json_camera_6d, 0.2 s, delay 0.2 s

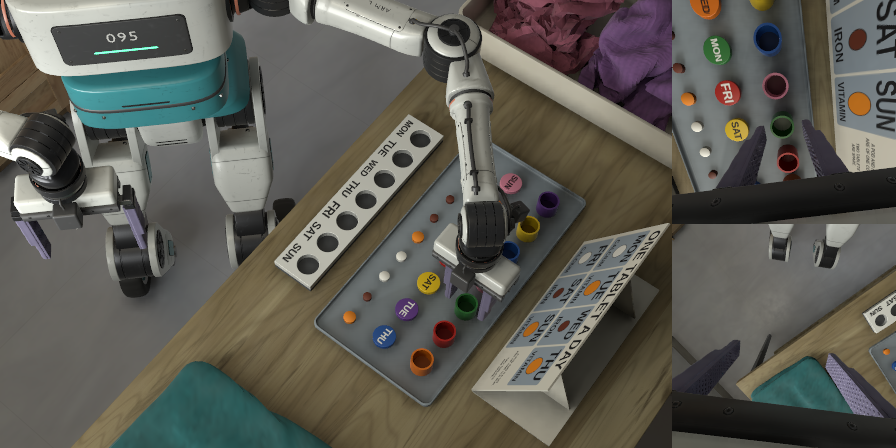R -350 28 1457, 3 48 88, 99 -11 3, 128. L 216 125 1646, 3 48 88, 78 54 -32, 54. Base. Camera 1562, -3 -48 -88
{"right": {"position": [-0.350, 0.028, 1.457], "rotation": [-0.106, -0.870, 0.482, 0.994, -0.107, 0.026], "gripper": 0.128}, "left": {"position": [0.216, 0.125, 1.646], "rotation": [0.627, -0.691, 0.358, 0.778, 0.539, -0.322], "gripper": 0.054}, "base": [0.000, 0.000, 0.000]}

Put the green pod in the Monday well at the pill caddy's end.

{"right": {"position": [-0.350, 0.028, 1.457], "rotation": [-0.106, -0.870, 0.482, 0.994, -0.107, 0.027], "gripper": 0.128}, "left": {"position": [0.217, 0.138, 1.668], "rotation": [0.627, -0.691, 0.359, 0.778, 0.539, -0.322], "gripper": 0.054}, "base": [0.000, 0.000, 0.000]}
